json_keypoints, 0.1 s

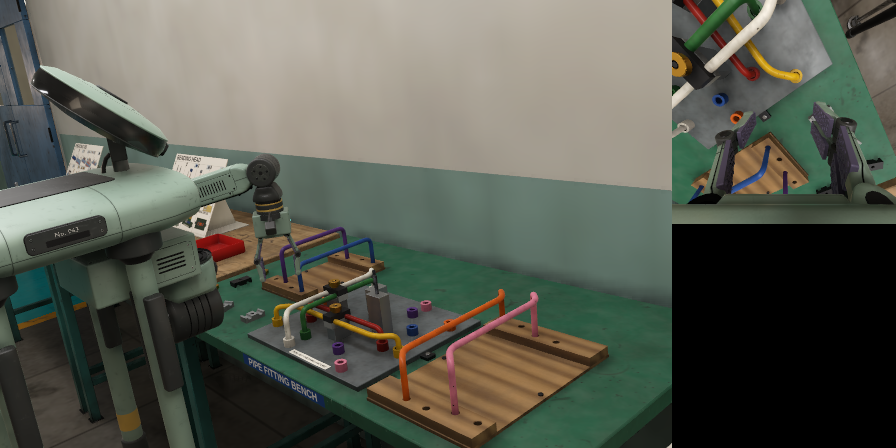R 523 117 125, -1 0 -100, -81 58 0, 71. Base. Camera -290 -1213 652, 58 77 -27, 77 -62 -13
{"arm": {"points": [523.6, 117.1, 245.4, 559.9, 90.2, 125.3, 486.0, 143.3, 125.5]}, "base": [0.0, 0.0, 0.000]}

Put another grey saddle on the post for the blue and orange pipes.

{"arm": {"points": [512.0, 141.0, 232.8, 551.9, 121.2, 112.5, 469.9, 160.6, 113.2]}}
